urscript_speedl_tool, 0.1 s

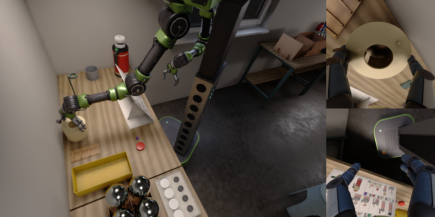R 149 872 1082, 0 100 0, 81 0 -58, 92, tips 0 -55 146, 12 54 147, -12 54 147. L -466 934 654, 0 100 0, -92 0 40, 126, tips 0 70 146, 12 -76 145, -12 -77 145. Base. Camera 1041, 8 74 67, 99 -11 0

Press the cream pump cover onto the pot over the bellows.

speedl(in_tool([0.000, 0.000, 0.000, 0.00, 0.00, 0.00]), a=5) # right
rq_move(69) # right
set_thumb([0.000, 0.000, 0.000]) # right
set_index([0.000, 0.000, 0.000]) # right
set_middle([0.000, 0.000, 0.000]) # right
speedl(in_tool([0.000, 0.000, 0.000, 0.00, 0.00, 0.00]), a=5) # left
rq_move(24) # left
set_thumb([0.000, 0.000, 0.000]) # left
set_index([0.000, 0.000, 0.000]) # left
set_middle([0.000, 0.000, 0.000]) # left
set_base([0.000, 0.000, 0.00])
